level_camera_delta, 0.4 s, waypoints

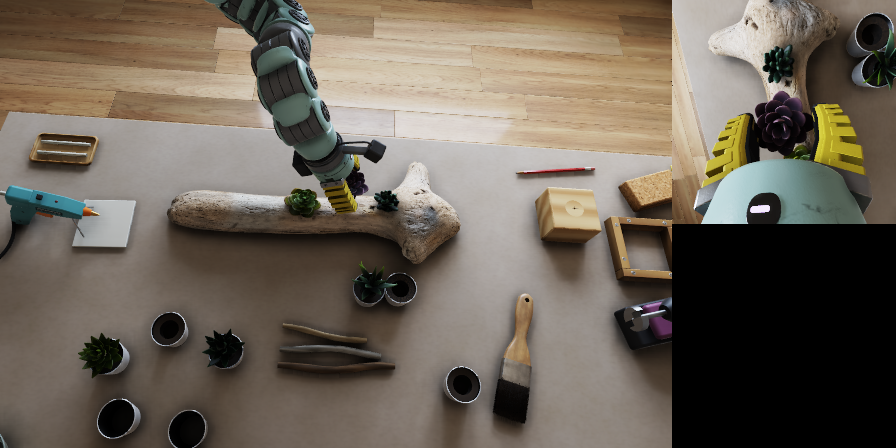R 50 689 400, 41 91 -3, -7 -1 -100, 57. Camera 812, 4 90 43, 100 -4 0

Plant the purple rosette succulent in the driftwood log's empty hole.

R495508498500500500496
